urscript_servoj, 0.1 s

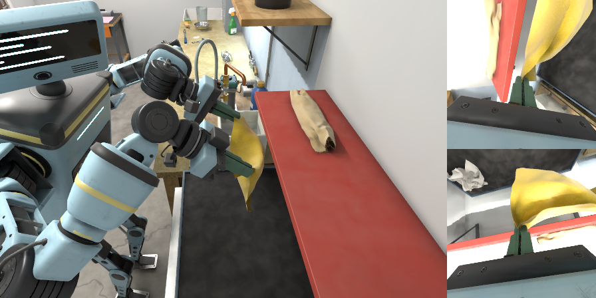R joints 116 44 -65 98 -115 83 42, 604 -229 359, 78 12 -61, -15 99 0, 2. L joints 128 1 -82 82 52 -99 -8, 570 -38 359, 85 13 -52, -51 -8 -86, 2. Torso joints 485. Base. Camera 590 -599 746, -6 74 -67, 100 9 0
servoj([2.0200, 0.7702, -1.1374, 1.7126, -2.0017, 1.4459, 0.7402]) # right
rq_move(251) # right
servoj([2.2271, 0.0235, -1.4251, 1.4344, 0.9012, -1.7200, -0.1394]) # left
rq_move(250) # left
set_torso([0.485])
set_base([0.000, 0.000, 0.0000])

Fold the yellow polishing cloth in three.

servoj([1.9840, 0.7940, -1.1619, 1.7692, -2.0085, 1.4334, 0.7818]) # right
rq_move(255) # right
servoj([2.1965, 0.0472, -1.4546, 1.4986, 0.9170, -1.7207, -0.0864]) # left
rq_move(255) # left
set_torso([0.483])
set_base([0.000, 0.000, 0.0001])
